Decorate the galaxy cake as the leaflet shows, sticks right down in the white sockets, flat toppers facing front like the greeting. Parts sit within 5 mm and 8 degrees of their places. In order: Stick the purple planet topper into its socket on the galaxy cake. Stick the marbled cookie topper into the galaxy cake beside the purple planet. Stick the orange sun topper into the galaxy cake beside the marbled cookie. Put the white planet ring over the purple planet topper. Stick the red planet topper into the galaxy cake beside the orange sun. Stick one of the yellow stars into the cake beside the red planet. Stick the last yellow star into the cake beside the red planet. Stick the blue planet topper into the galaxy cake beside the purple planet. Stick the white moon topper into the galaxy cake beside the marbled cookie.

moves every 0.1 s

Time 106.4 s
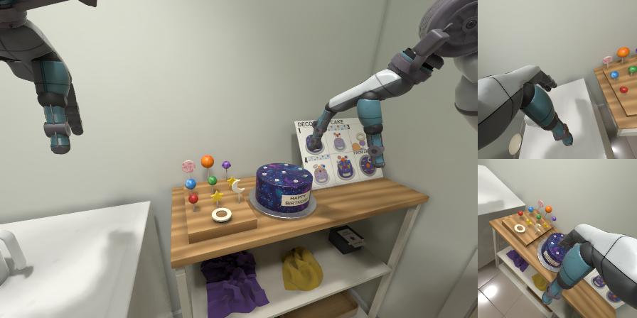C520 R561533352500600499444501583119t521486652i530630654m506630655e659550303 L424519333500600500557500418119t521514652i530370654m506370654e368500228

hold
R497497502502501501500t500503501i500497501m500496500
R492493506504503501500t500507501i500493501m500493500
R482496515507505502500t500510501i500490501m500490500
R470506525509507503500t500511501i500489500m500489500
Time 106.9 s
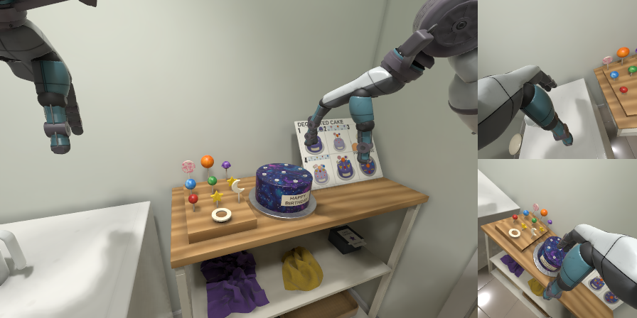C520 R556531357498600506448494585106t521495653i530620655m506622654e658548306 L424519333500600500557500418119t521514652i530370654m506370654e368500228

R461516533510508504500t500510500i500490500m500489500
R457520536511508504500t500511500i500490500m500489500
R457520537512508504500t500510500i500490500m500489500
R456520536512508504500t500511500i500489500m500489500
R456520536512509504500t500511500i500489500m500489500
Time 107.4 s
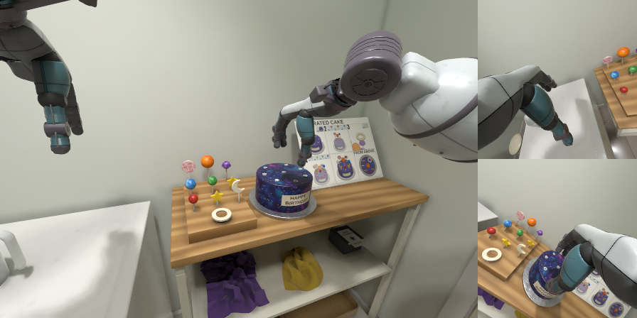C520 R535540375495597524461476589073t521511654i530604655m506605654e652542315 L424519333500600500557500418119t521514652i530370654m506370654e368500228

R456521536512509504500t500510500i500490500m500489500
R456521537512508504500t500508500i500496500m500495500
R456521537512508505500t500502500i500496500m500496500e469490532
R456520537512508505500t500502500i500498500e466492533
R455521536512509504500i500497500m500498500e461494536
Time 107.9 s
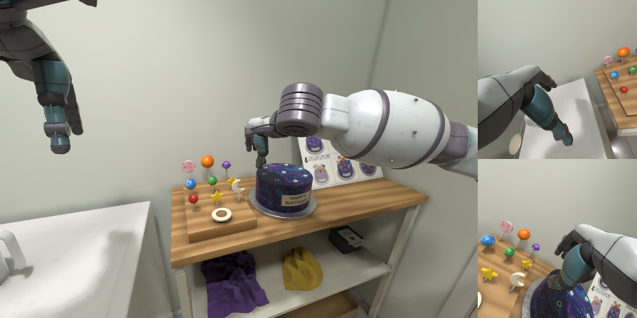C520 R513550394493590543477457587057t522519653i530596655m506596655e637535330 L424519333500600500557500418119t521514652i530370654m506370654e368500228

R455520537513509504500t500508499i500493499m500496499
R455522537513509504500t500500499i500500499m500499500
R457521536512508504500t500499500i500502500m500501500
R459520534511508504500t500497500e451503531
R467518529509507503500
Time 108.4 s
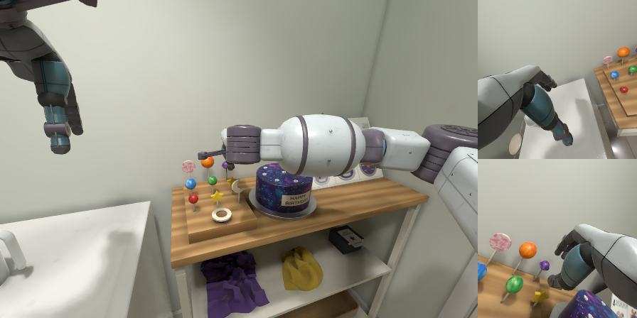C520 R492559413496580560493440580055t521520653i530596655m506596654e614533346 L424519333500600500557500418119t521514652i530370654m506370654e368500228

R478515521507505502500
R489509512505503501500
hold
R500500501
hold
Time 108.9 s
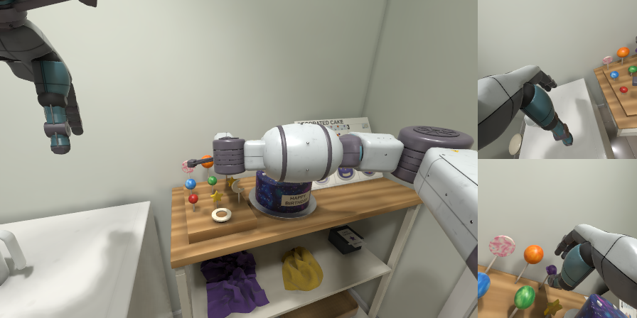C520 R488562418497577564496436577055t521520653i530596655m506596654e606535351 L424519333500600500557500418119t521514652i530370654m506370654e368500228

hold
R501507506t500502500i500498500m500498500
R502512511t500505500i500495500m500495500
R502518516i500495500
R501519517t500508499i500495499m500498499
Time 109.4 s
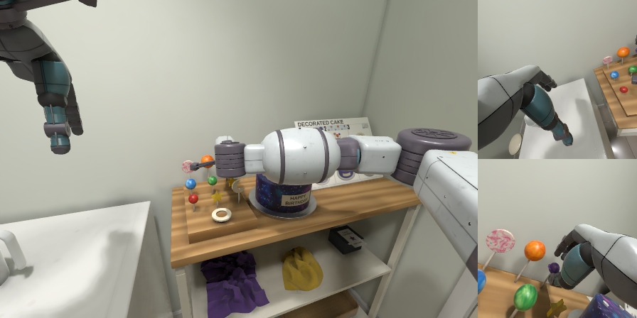C520 R489567422497577564496436577047t522524653i530591655m506592654e606536351 L424519333500600500557500418119t521514652i530370654m506370654e368500228

R500518515t500499500i500499500m500499500
R500513511t500501500i500498500m500499500
R500507506t500508499i500493499m500496500
Rt500501500i500499500m500500501
Rt500498500i500502500m500501500
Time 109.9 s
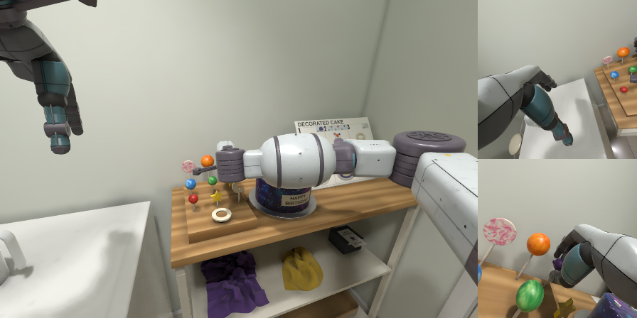C520 R489572426497577564496436576038t522530652i530587654m506590654e605537352 L424519333500600500557500418119t521514652i530370654m506370654e368500228

Rt500495501
hold
R500499500t500503500i500496500m500496500
Rt500507500i500492500m500492500
R500498500500501501500t500510500i500489500m500489500
Rt500511500i500490500m500489500
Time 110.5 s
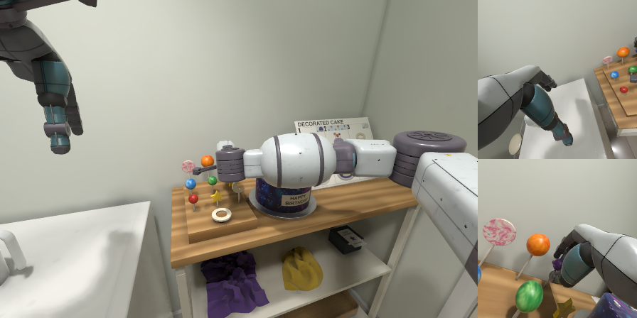C520 R489571426497577564497436576031t522532653i530583654m506584654e605537352 L424519333500600500557500418119t521514652i530370654m506370654e368500228

Rt500502500i500499500m500500499
Rt500505499i500498499m500500499
Rt501509497i500496498m500499498
Ri500494498
Rt500505499i500496499m500497500
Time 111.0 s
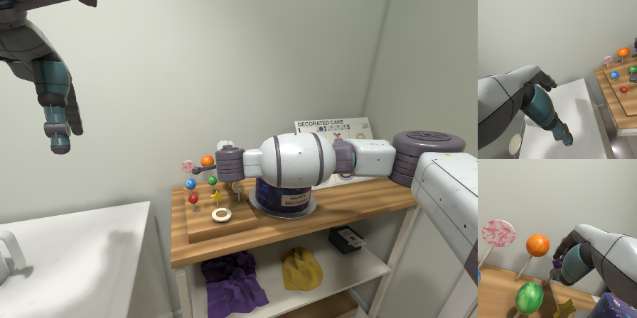C520 R489571426497577564497436577024t522537652i530580654m506582653e605537352 L424519333500600500557500418119t521514652i530370654m506370654e368500228

hold
R500495500
R500487500
R500476500e501494499
R500468500e501493499
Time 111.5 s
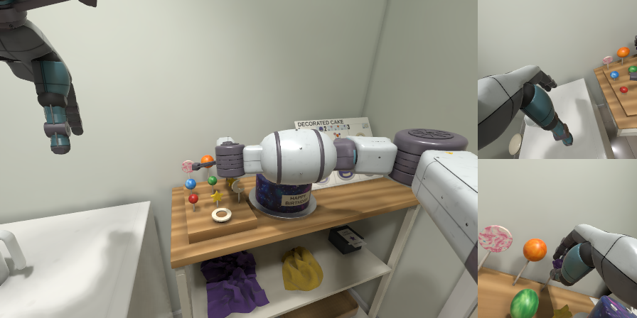C520 R489567426497577564497436577024t521536653i530579654m506581654e605536351 L424519333500600500557500418119t521514652i530370654m506370654e368500227

R507463500
R520462499
R535465498
R544469497
R548472497500499499500
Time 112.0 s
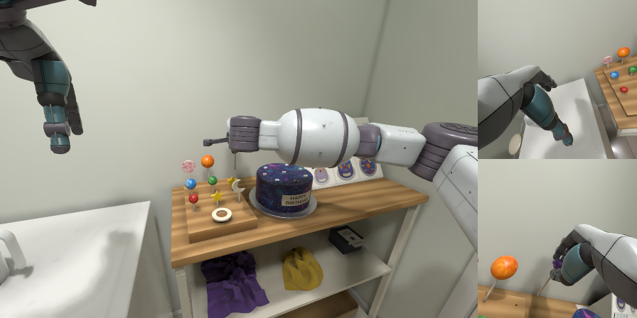C520 R501549425497577564497436577024t521536653i530579654m506581654e616532346 L424519333500600500557500418119t521514652i530370654m506370654e368500228

R549475497
R550479497t501507498i500496499m500497499
R552483497t501508498i500495499m500496499
R553488497t501506498i500496499m500497499
R555493498t500506499
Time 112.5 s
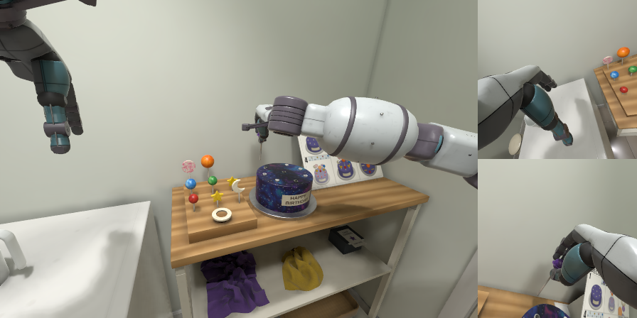C520 R526539424497577564496436577023t522536652i530579654m505581654e636536331 L424519333500600500557500418119t521514652i530370654m506370654e368500228

R553498498499500500500
R549499497
R539502498t500507498
R526505499
R513506499
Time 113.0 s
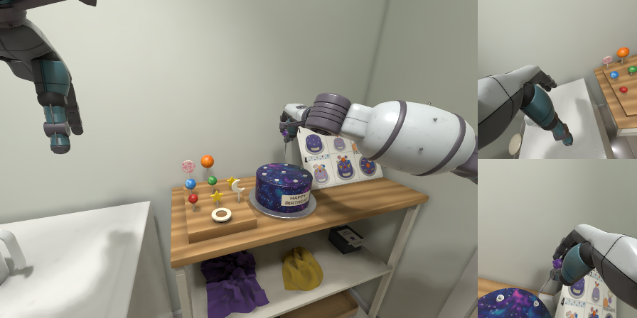C520 R547540422497577563496437577023t522536652i530579654m505581654e650543317 L424518333500600500557500418119t521514652i530370654m506370654e368500228

Rt500506499
R500501500
hold
hold
R499503499500500498500
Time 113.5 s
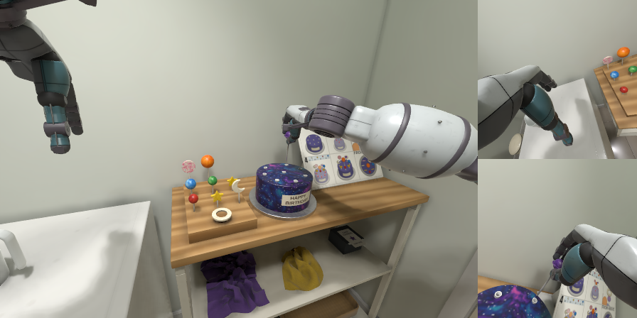C520 R549540422497577563496437577024t522536653i530579654m505581654e651544316 L424519333500600500557500418119t521514652i530370654m506370654e368500228

R499506499500500497500
R498509499500500497500
R499510499
R500511499
R501512500
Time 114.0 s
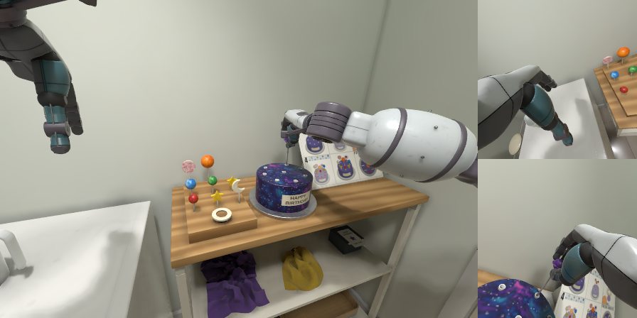C520 R548545422500577563494437577024t522536653i530579654m505581654e651544316 L424519333500600500557500418119t521514652i530370654m506370654e368500228

R501516500
R500520500
R500520500
R500517500
R500510500
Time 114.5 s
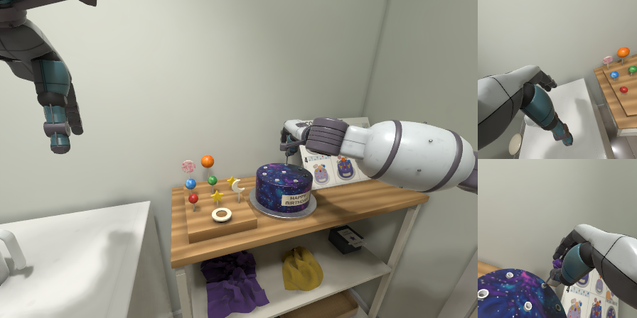C520 R548553422500577563494437577024t522536653i530579654m505581654e652546314 L424519333500600500557500418119t521514652i530370654m506370654e368500228

hold
hold
hold
hold
R500501500t500503500i500498500m500498500
Rt501500500i500499500m500499500
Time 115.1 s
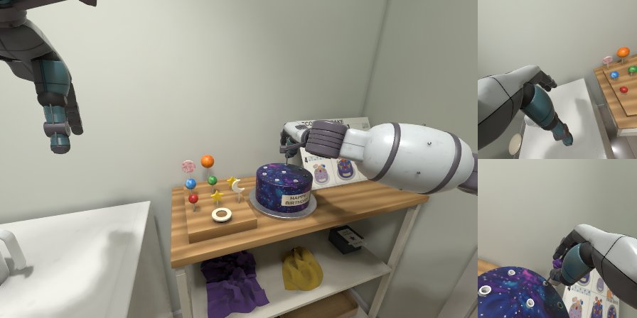C520 R548554422500577563494437577024t521535653i530579654m505581654e652546314 L424519333500600500557500418119t521514652i530370654m506370654e368500228

R500501500t500499500i500501500m500501500
R500501500
Rt500499500i500502500m500502500
R500498499i500502500m500502500
R500492494t500495500i500505500m500505500
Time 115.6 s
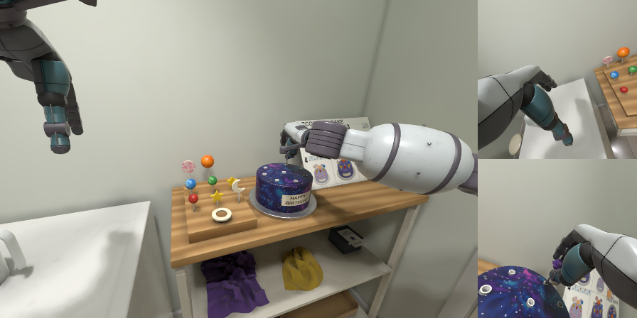C520 R548554421500577563494437577028t522533653i530581654m505583654e652546314 L424519333500600500557500418119t521514652i530370654m506370654e368500228

R499484489t500492500i500509500m500508500
R494477488498499500500t500492500i500509500m500508500
R486474491495498499500
R468480496492497499500
R452489499490497498500e468477538
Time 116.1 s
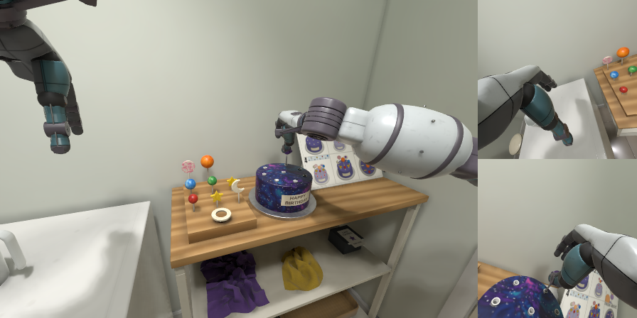C520 R540544417498582557491443581046t522525653i530591654m505592654e649543319 L424518333500600500557500418119t521514652i530370654m506370654e368500228

R443494501489496498500t500499500e460476542
R441496501488496498500i500501500e456477541
R442495501489496499500e456477537
R443497499489496499500e454477534
R443500500489496498500e453478531
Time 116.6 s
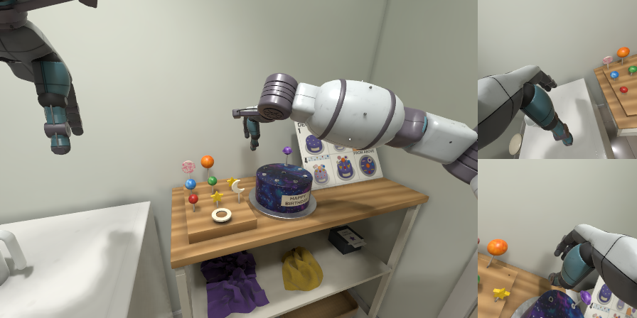C520 R511543417498592540484460590047t521525653i530592654m505592654e627531338 L424519333500600500557500418119t521514652i530370654m506370654e368500228

R443502501489496498500e453480528
R443506501489495498500e451484526
R443508501489495499500e451485523
R444510500489496499500e450487521
R445511501489496499500e449489519
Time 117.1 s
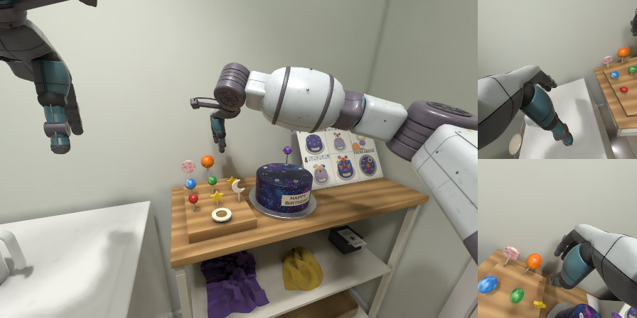C520 R483547416499598521476480595047t521525653i530592654m505592654e602522350 L424519333500600500557500418119t521514652i530370654m506370654e368500228

R445514501489496499500e450494517
R445516501490496499500e449496515
R448516501490496499500e449498513
R453513501491496499500e454500510
R466512500493497500500
